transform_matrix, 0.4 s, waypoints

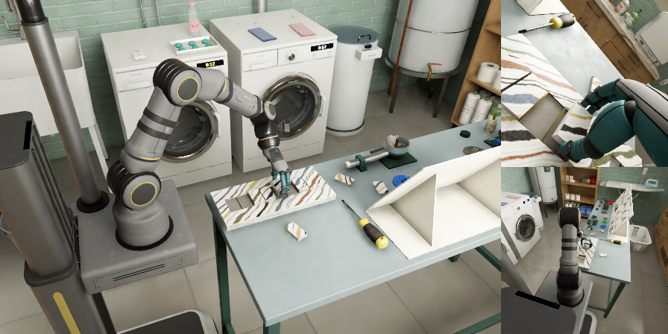R 459 27 54, 0 0 -100, 3 -100 0, 52, tips 13 6 104, 18 70 106, 3 71 105. Base. Camera 58 -805 823, 28 74 -61, 94 -35 -1
matrix: 1.000 0.031 -0.001 0.459 0.031 -1.000 -0.004 0.027 -0.001 0.004 -1.000 0.054; gripper: 0.052; thumb: 0.013 0.006 0.104; index: 0.018 0.070 0.106; middle: 0.003 0.071 0.105
base: 0.000 0.000 0.000

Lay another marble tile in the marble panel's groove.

matrix: 1.000 0.030 -0.002 0.457 0.030 -1.000 -0.002 0.028 -0.002 0.002 -1.000 0.048; gripper: 0.037; thumb: 0.014 0.017 0.104; index: 0.018 0.063 0.105; middle: 0.003 0.067 0.105
